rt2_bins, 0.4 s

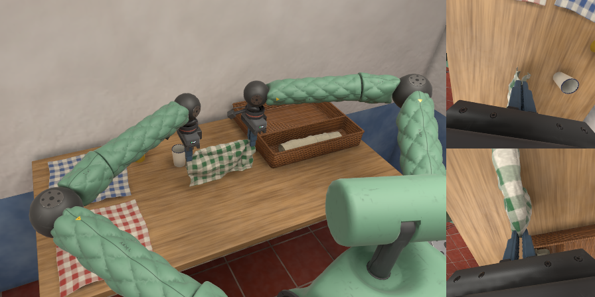R 757 -183 174, 0 0 -100, 100 -9 0, 8. L 783 65 175, -1 0 -100, 99 -11 -1, 2. Base. Camera -130 466 1019, 67 -40 -63, -48 -87 4

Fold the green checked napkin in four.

0 138 125 128 129 129 126 242 139 129 127 128 128 128 246 128 128 128
